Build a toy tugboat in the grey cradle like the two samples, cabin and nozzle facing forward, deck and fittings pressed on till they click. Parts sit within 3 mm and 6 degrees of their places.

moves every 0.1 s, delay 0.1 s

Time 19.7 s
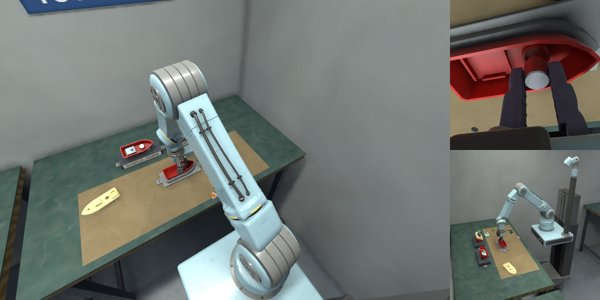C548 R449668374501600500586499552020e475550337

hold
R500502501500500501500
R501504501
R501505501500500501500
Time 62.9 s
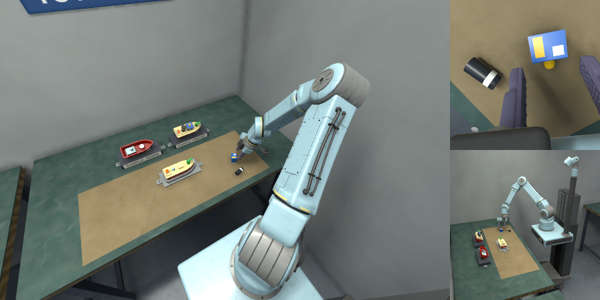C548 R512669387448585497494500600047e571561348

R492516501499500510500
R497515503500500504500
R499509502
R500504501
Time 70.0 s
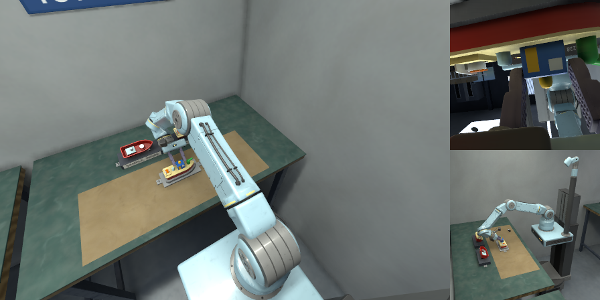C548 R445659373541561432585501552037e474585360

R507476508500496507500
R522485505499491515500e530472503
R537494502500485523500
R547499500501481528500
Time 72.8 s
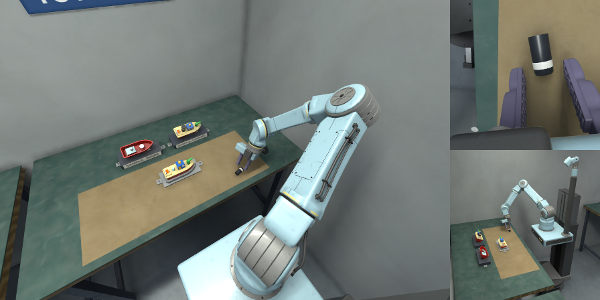C548 R519671371462584460428500569033e582575350

R496515501
R499508501
R499503500500500500500
R500500500
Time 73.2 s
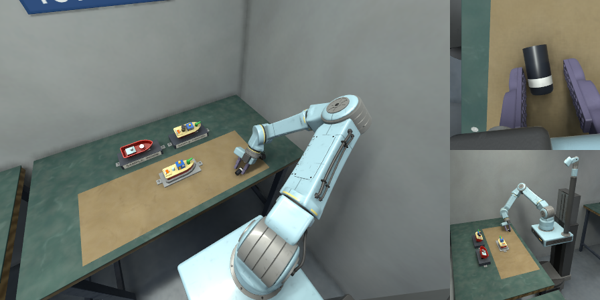C548 R518675371460582459428500569034e583579352

hold
hold
hold
R500500500500500500466
hold
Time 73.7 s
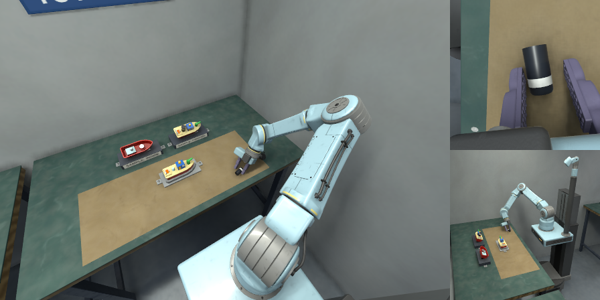C548 R518675372460582459428500569033e583579352

hold
hold
hold
hold
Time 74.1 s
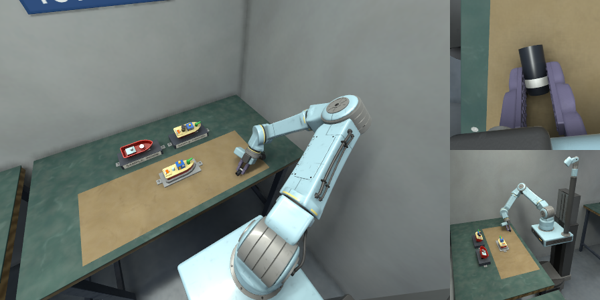C548 R518675372460582459428500569019e583579352

hold
hold
R500495500
R500487500
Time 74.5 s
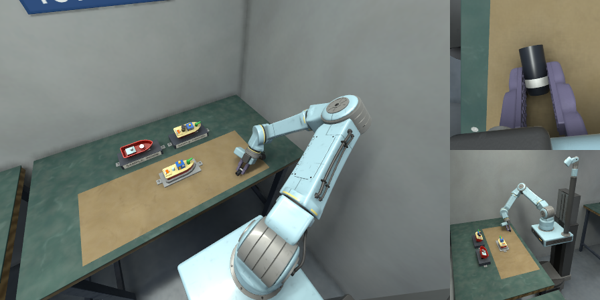C548 R518675371460582459428500569019e583579351

R497477500500500499500
R493467500501501496500
R488460500502501493500e483463489
R484458499503502491500
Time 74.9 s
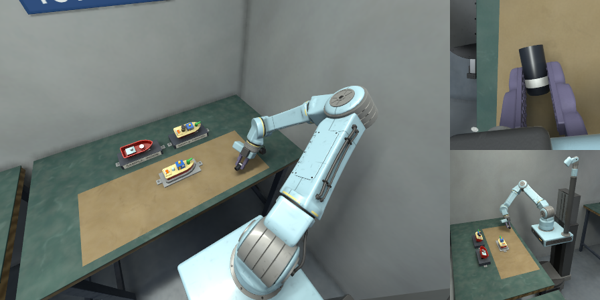C548 R515661372465585461429503570019e579567347

R477460499505503487500
R470463499506504483500
R463469498508504480500
R459477498509505477500e435465495
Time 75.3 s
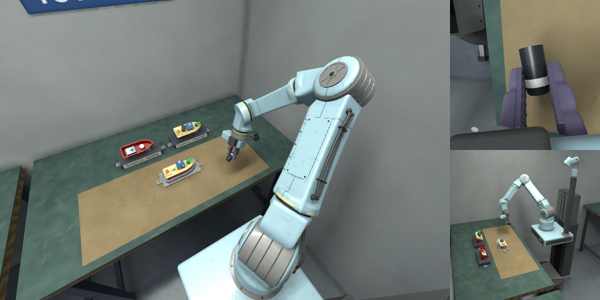C548 R503646371485594471435513575019e557547343

R456483498511506476500e439480501
R454489499512506475500e442492508
R452492498513506474500e441502515
R452496498515507473500e439512519
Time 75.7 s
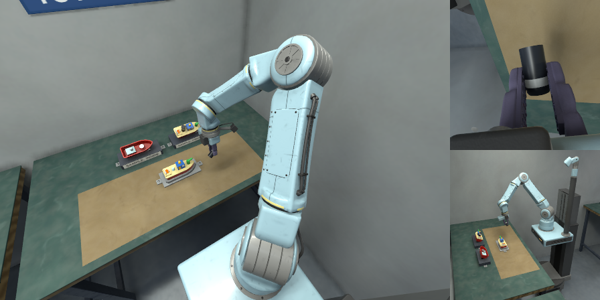C548 R483640370519597488449520583019e531542346

R455499498515506475500e439520520
R458503498514505478500e440525519
R463507498513505480500e441525513
R464512497513504481500e435525505
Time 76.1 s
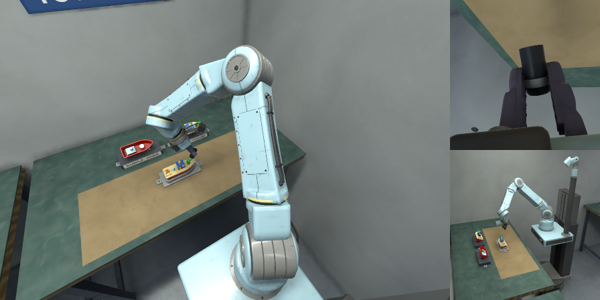C548 R463641369553584507464515592019e505551353

R463517497513503481500e431527498
R463522498513503482500
R465525498513503483500
R471524498512502485500
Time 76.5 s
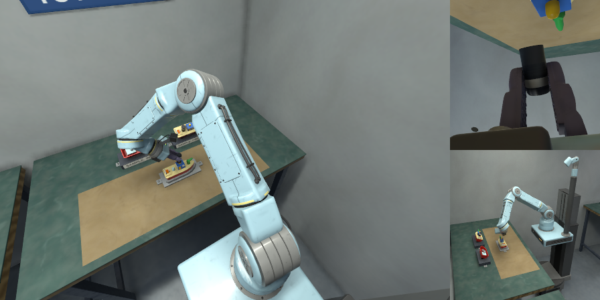C548 R449649368572567517471506596019e475565350

R479519499508501490500
R489512500505501495500
R496506500502500498500
hold
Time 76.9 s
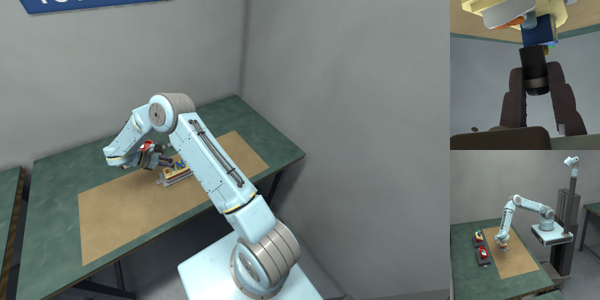C548 R443655368579558522473501596019e464573347

hold
hold
R500502500
R500505501
R500507501
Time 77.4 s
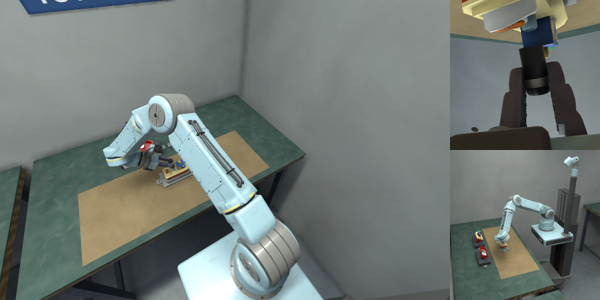C548 R443656368578558522472501596019e464573348

R500506500
R500506499
R500507500
R500509500
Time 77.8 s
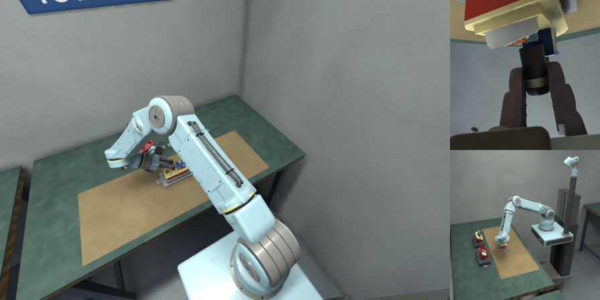C548 R443658368578558522472501596019e463575348

R500510500
R501509500e501508506
R502508501
R502508501
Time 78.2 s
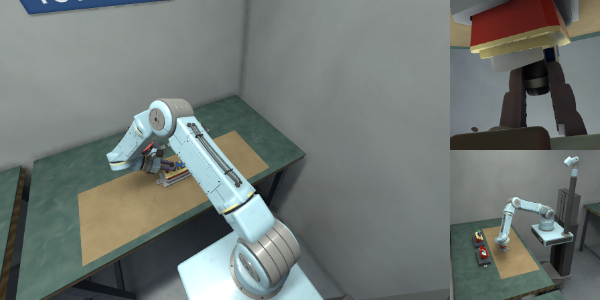C548 R443662368578558522472500596019e463578350

R502506501
R501503501
R500500500
R500497500
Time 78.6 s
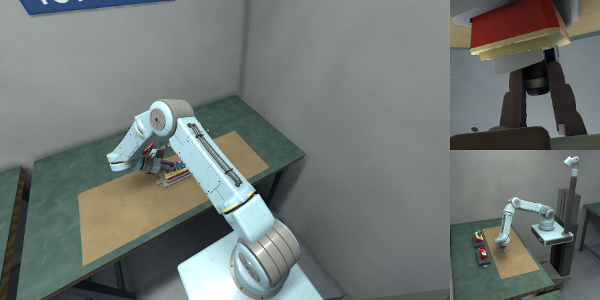C548 R443662368578558523472500596019e463578349

R500494500
R500492500
R500494500
R500496500
